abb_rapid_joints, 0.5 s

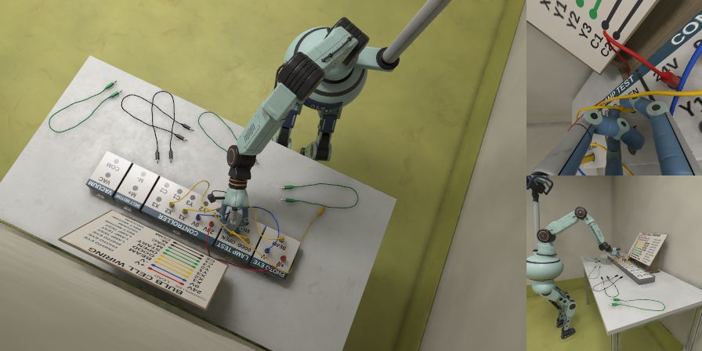R joints 35 46 100 130 44 28, 607 -299 94, 87 0 -49, -49 1 -87, 23, tips 0 27 100, 13 10 147, -13 7 146. Torso joints 269. Base. Camera 871 -331 1531, -31 8 -95, -9 99 11
MoveAbsJ [35.1,46.5,100.1,129.5,44.1,27.9], vmax, fine, tool0;
g_MoveTo 22.9;
Set_thumb [0.0,27.5,99.9];
Set_index [12.6,10.4,146.6];
Set_middle [-12.9,6.6,146.3];
Set_torso [269.3];
Set_base [0.0,0.0,0.0];

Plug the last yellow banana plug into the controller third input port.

g_MoveTo 32.7;
Set_thumb [0.0,27.1,99.2];
Set_index [20.3,11.3,146.7];
Set_middle [-19.6,11.5,146.4];
Set_base [0.1,-0.1,0.0];
